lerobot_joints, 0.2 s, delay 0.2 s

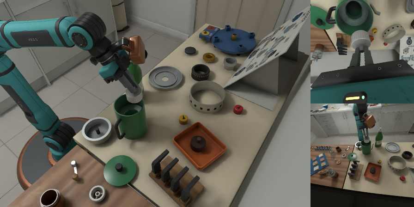R joints 2 -15 93 1 70 -2, 600 -15 244, 52 0 -85, 1 100 1, 13. Base. Camera 863 -502 765, -24 62 -74, 95 31 -5
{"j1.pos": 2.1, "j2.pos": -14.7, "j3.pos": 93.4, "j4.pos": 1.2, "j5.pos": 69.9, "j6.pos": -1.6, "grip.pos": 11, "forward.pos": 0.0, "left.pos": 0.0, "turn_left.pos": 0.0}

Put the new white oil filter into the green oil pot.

{"j1.pos": 2.5, "j2.pos": -17.4, "j3.pos": 98.1, "j4.pos": 0.1, "j5.pos": 68.6, "j6.pos": -0.1, "grip.pos": 8, "forward.pos": 0.0, "left.pos": 0.0, "turn_left.pos": 0.0}
